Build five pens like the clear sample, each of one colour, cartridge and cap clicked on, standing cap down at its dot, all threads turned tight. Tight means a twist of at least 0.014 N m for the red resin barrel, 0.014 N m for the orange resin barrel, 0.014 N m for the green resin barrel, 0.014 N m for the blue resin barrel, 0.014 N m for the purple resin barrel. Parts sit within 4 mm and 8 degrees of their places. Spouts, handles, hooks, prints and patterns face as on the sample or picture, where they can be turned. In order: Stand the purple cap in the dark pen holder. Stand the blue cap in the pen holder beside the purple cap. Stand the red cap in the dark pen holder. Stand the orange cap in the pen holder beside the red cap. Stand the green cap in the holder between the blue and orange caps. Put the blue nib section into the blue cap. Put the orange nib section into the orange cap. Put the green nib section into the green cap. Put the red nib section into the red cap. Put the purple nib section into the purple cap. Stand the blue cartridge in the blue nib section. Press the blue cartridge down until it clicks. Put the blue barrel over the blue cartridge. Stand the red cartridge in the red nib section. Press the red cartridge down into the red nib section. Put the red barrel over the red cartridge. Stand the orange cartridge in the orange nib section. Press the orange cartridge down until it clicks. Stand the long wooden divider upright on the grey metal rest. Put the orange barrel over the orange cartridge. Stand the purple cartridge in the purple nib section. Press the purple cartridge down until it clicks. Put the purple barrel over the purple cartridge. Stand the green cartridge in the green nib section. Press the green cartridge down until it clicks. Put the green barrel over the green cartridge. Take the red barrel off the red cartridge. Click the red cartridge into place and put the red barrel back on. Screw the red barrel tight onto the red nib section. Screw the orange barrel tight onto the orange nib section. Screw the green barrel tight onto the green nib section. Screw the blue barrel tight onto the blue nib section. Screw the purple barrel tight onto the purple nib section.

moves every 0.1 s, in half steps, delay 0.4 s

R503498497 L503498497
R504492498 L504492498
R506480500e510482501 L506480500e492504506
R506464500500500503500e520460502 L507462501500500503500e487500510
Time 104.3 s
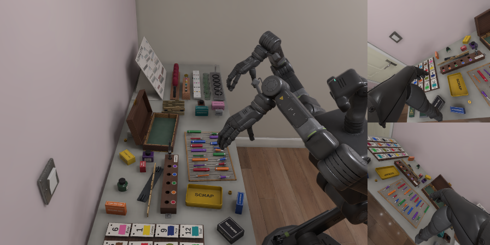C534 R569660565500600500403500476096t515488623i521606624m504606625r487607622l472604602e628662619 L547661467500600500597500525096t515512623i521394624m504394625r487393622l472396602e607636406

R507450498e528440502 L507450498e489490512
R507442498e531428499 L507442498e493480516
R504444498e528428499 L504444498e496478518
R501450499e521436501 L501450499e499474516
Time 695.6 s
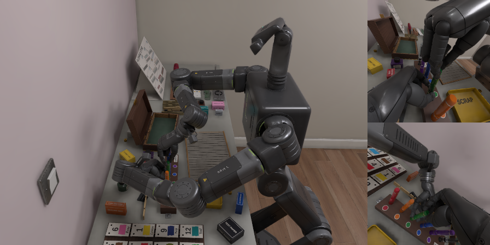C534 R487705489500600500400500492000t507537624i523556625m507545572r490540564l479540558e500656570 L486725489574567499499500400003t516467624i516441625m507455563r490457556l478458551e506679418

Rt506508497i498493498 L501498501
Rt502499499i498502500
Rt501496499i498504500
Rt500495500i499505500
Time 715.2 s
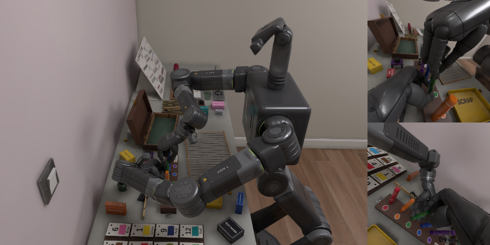C534 R487705489500600500400500492000t513539623i520554624m507545572r490540564l479540558e500656570 L486725489574567499499500400003t515465623i516440625m507455563r490457556l478458551e506678418

Rt500490502i498510502
Rt500489502i498511502
Rt497493501i501508501
Rt492498500i506502500
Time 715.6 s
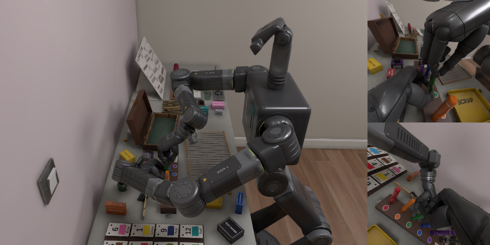C534 R487706489500600499400500492000t516540622i517553624m507545572r490540564l479540558e500657570 L486725489574567499499500400002t515465623i516440625m507455563r490457556l478458551e506679418

Rt488503500i511497500
Rt488506500i511494500
Rt494507500i506493500
Rt501508499i500492499
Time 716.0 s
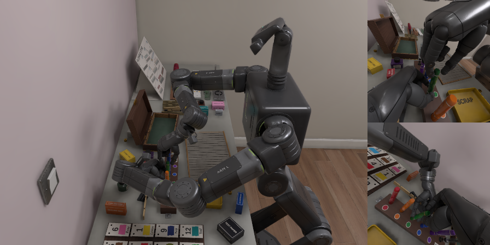C534 R487706489500600500400500492010t513530624i518564625m507545572r490540564l479540558e500657570 L486725489574567499499500400002t515465623i516440625m507455563r490457556l478458551e506679418

Rt506509499i495491498
Rt507509499i495492498
Rt507504500i497496499
Ri497497498
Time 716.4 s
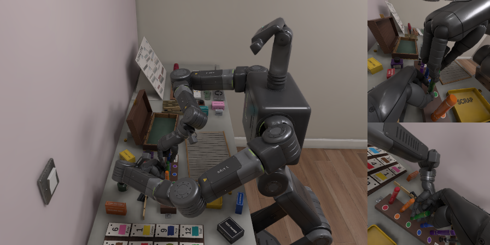C534 R487706489500600500400500492000t503537624i528556625m507545572r490540564l479540558e500657570 L486725489574567499499500400002t515465623i516440625m507455563r490457556l478458551e506679418

Rt507503499
Rt507503498i496497498
Rt508504498
Rt507504498i496498499
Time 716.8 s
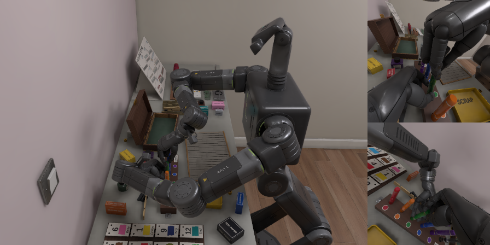C534 R487705489500600500400500492000t507539624i524553625m507545572r490540564l479540558e500656570 L486725489574567499499500400003t515466623i516440625m507455563r490457556l478458551e506679418

Rt505503498i496499499
hold
Rt502501499
Rt500490502i498510502
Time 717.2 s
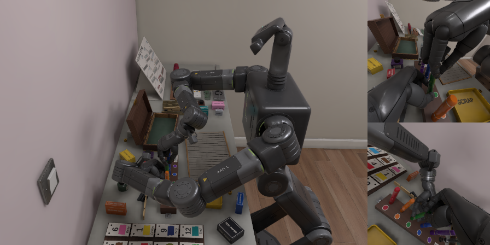C534 R487705489500600500400500492000t514541623i520553624m507545572r490540564l479540558e500656570 L486725489574567499499500400002t515465623i516440625m507455563r490457556l478458551e506678418

R502500504t500488502i498512502
Rt498489501i499511502
Rt494495501i504508502
Rt489501500i509503501 Lt503492498
